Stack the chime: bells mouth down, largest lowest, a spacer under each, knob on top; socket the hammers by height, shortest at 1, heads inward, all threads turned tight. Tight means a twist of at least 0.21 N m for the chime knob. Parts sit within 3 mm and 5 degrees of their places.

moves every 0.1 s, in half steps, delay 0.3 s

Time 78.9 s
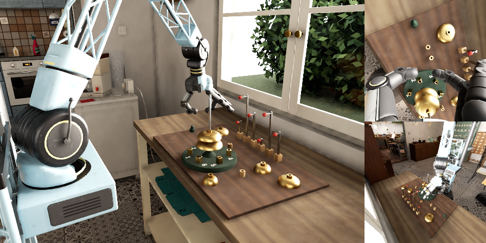C519 R518599539511598514599490489031t500471658i530624658m500526660r470625657e457457459

R577574443494570500500
R570564448496562499500
R555552455496550499500e530538533
R533534473499532499500e523526519
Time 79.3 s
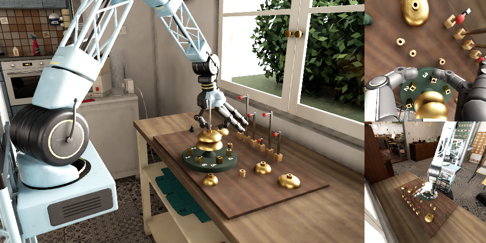C519 R534614529515599502583489445031t500471658i530625657m500526660r470625657e462466470

R522518482499518499500
R510508493
R501502499500502500500
R501500499
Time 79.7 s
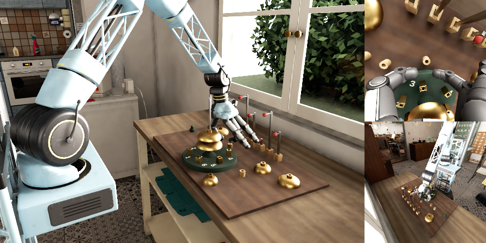C519 R542622522515599497566488426031t500471658i530625657m500526660r470625657e467472475

hold
hold
hold
hold
